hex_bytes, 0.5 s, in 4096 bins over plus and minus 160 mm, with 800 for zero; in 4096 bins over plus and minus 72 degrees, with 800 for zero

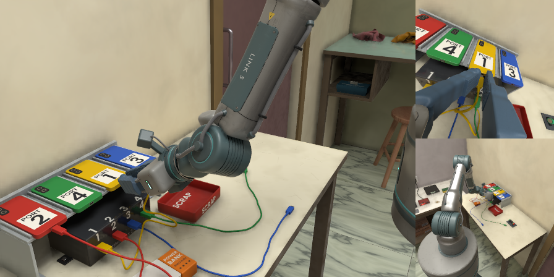R -155 405 703, -69 50 53, 54 -14 83, 10. Camera 526, 0 41 91, 100 1 0

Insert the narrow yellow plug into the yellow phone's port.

8357FD866800800800E99
